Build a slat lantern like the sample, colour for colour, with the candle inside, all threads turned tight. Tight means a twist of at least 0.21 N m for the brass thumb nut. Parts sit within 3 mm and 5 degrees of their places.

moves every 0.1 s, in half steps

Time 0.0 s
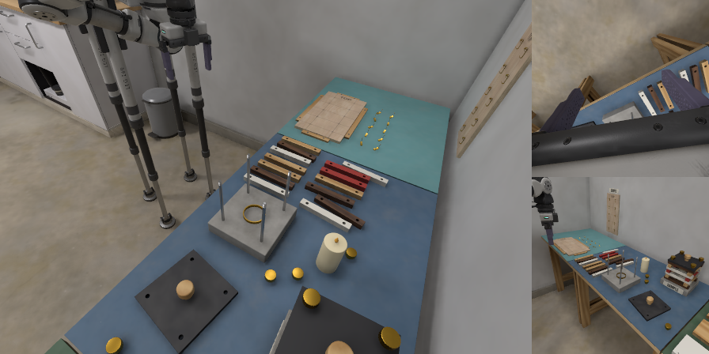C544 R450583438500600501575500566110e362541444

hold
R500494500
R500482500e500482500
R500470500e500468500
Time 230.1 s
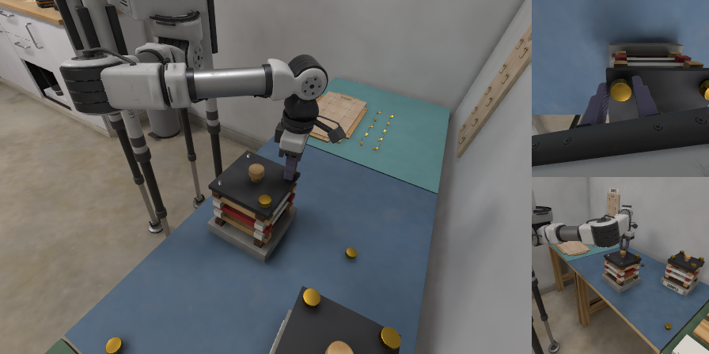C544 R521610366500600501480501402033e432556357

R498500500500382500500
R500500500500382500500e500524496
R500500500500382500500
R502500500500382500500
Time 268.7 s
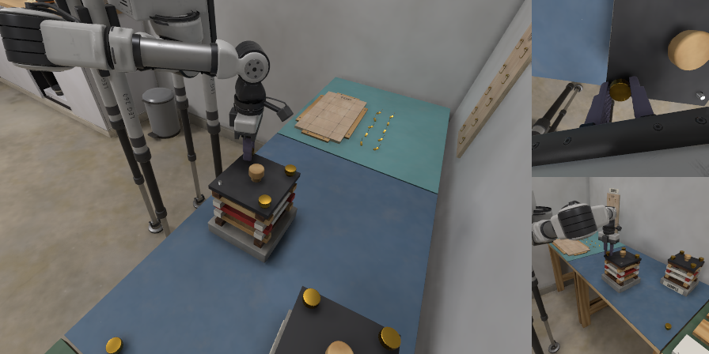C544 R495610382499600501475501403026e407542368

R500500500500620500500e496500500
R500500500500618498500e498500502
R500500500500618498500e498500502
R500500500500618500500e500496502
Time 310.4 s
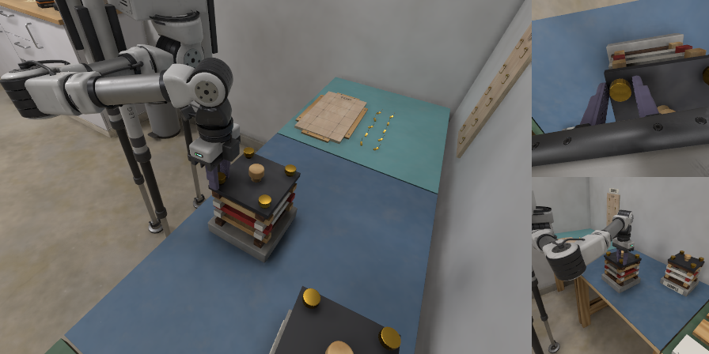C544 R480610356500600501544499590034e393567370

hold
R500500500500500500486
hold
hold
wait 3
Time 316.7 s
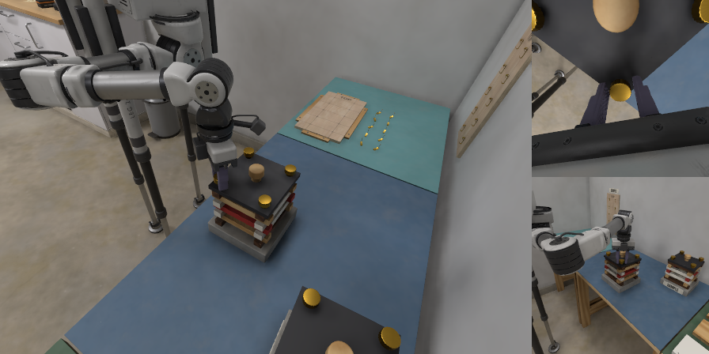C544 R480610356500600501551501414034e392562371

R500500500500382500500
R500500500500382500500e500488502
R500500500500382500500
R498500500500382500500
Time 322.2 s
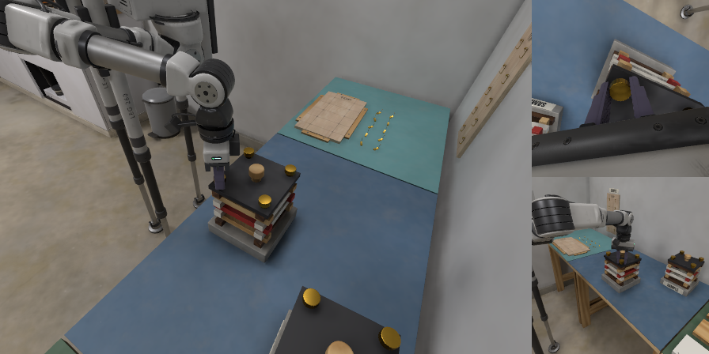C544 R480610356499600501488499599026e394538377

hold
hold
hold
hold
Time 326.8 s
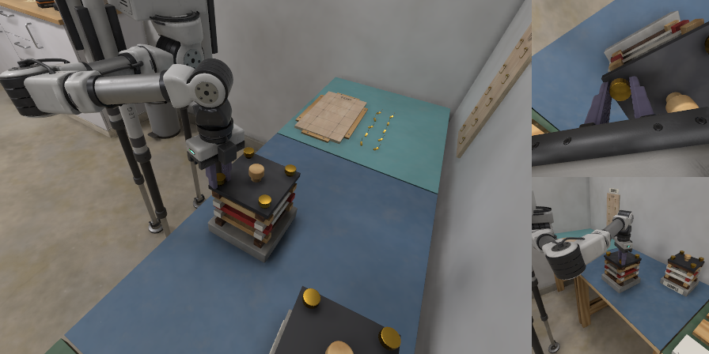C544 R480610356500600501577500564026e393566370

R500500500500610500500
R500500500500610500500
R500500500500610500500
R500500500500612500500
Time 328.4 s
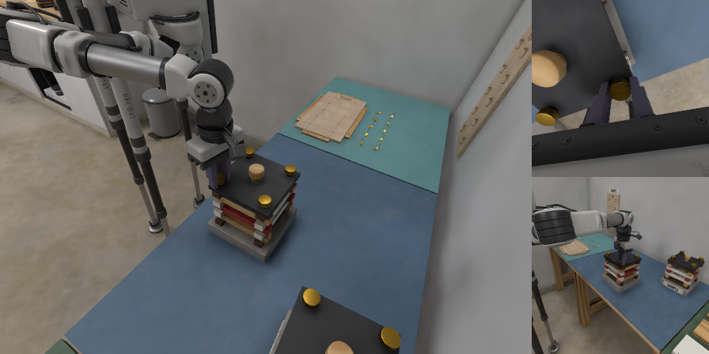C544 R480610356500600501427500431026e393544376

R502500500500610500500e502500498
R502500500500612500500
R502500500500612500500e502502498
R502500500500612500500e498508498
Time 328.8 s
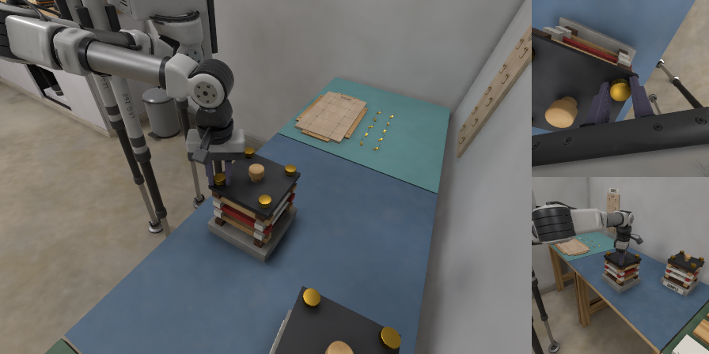C544 R480611356500600501400500500026e393542376

R502498500500612500500
R502500500500614500500e502496500
R502500500498614500500e500504498
R502500500498590500500
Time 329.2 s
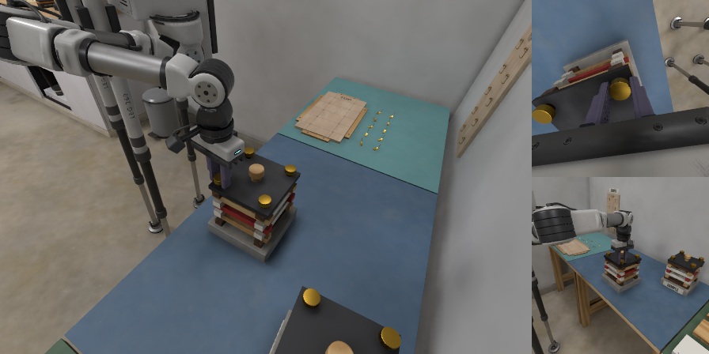C544 R480610356499600500427499569027e393543376

R500500498500550500500
hold
hold
hold
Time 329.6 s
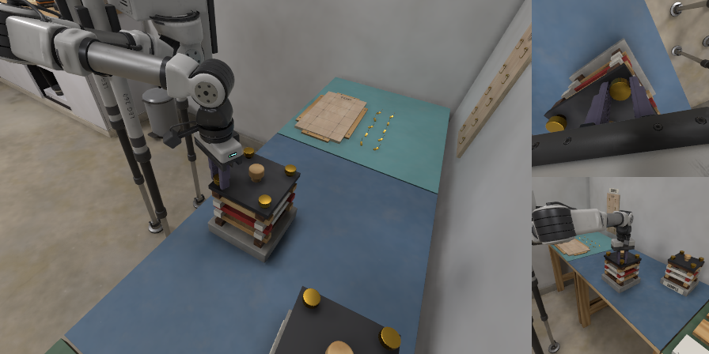C544 R480611356500600501437499577027e393542376

R502500500500516500500
R502500500500528500500
R500500500500524500500
hold
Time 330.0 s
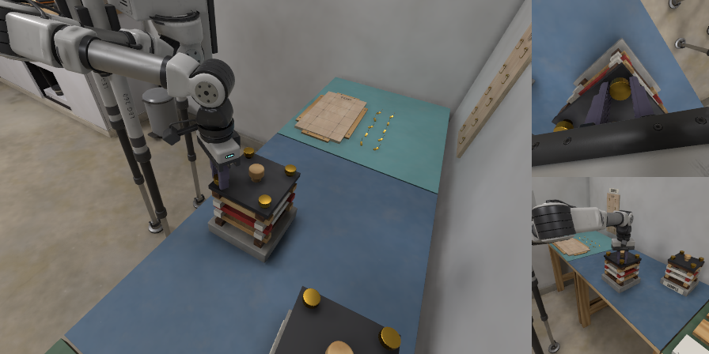C544 R480611356500600501447499585027e394541376

hold
R500500500500502500533
hold
hold
hold
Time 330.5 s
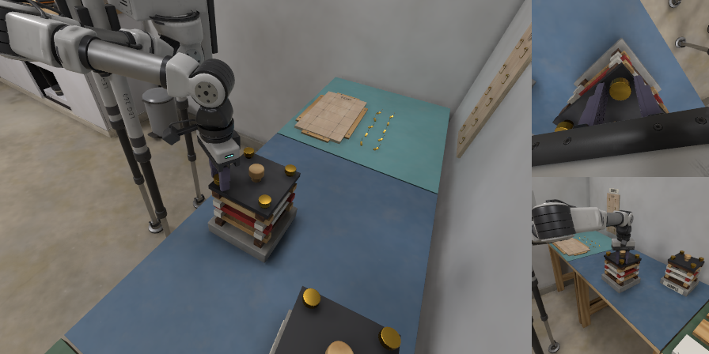C544 R480611356500600501448499585045e393541376

hold
hold
R500496500
R500474500
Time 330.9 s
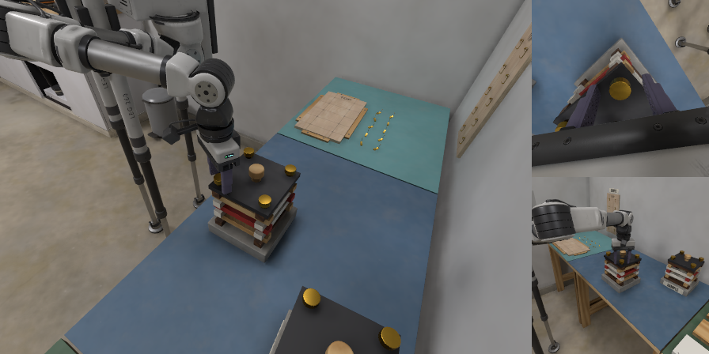C544 R480610356500600501448499585059e393541376

R500448500e494504501
R492420503e487510505
R481406508e483496514
R462404518e470476535
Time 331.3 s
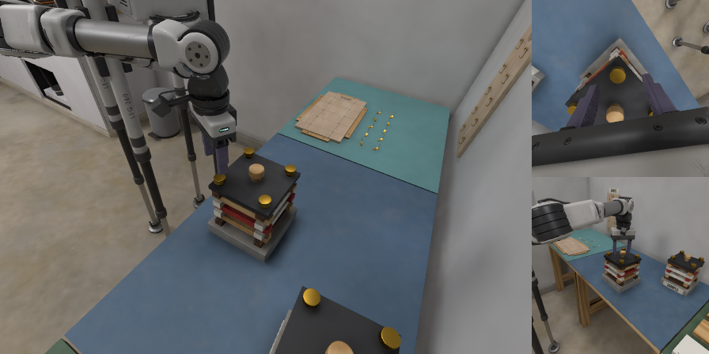C544 R478594357500600501448499585059e391541378

R445414531
R426434539
R415450544
R411460548
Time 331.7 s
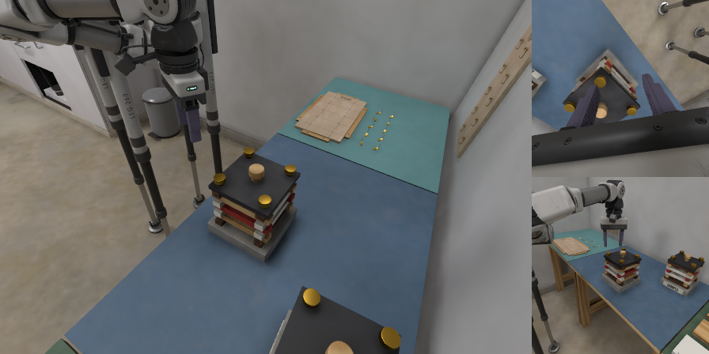C544 R463581365500600500448500585059e381537390

R413464548e437498586
R426472539e448502575
R445480529e464504557
R470490515
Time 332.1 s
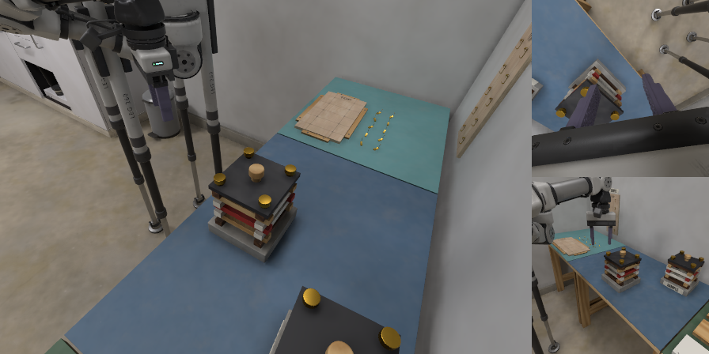C544 R450575372500600500448500585059e370538405

hold
hold
hold
hold
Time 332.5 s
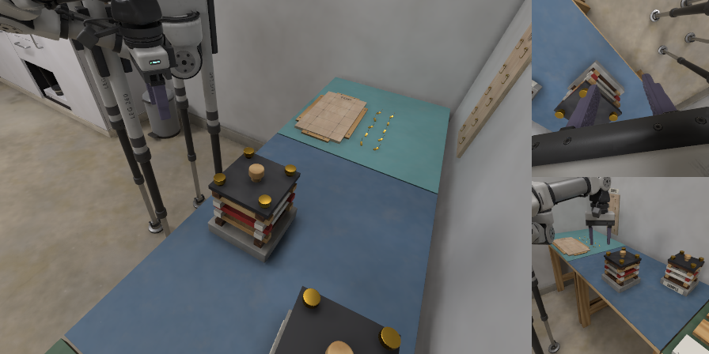C544 R449575372500600501448499585059e369538406

hold
hold
hold
hold
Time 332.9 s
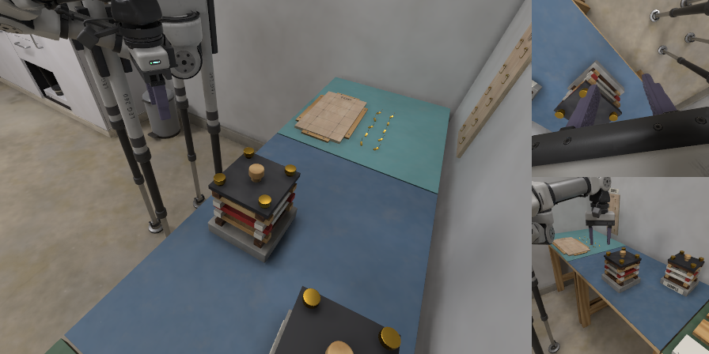C544 R449575372500600501448499585059e369538406

hold
hold
hold
hold
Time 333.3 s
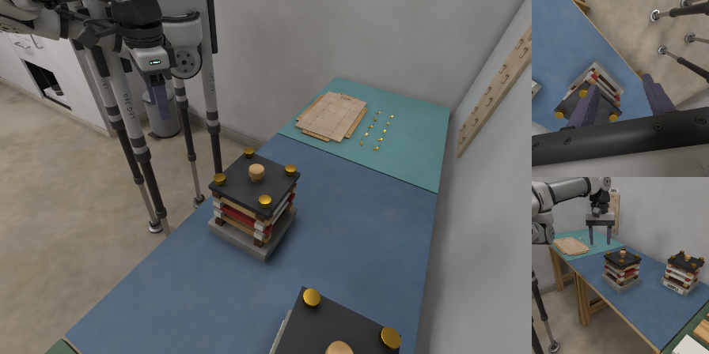C544 R449575372500600501448499585059e369538406

done
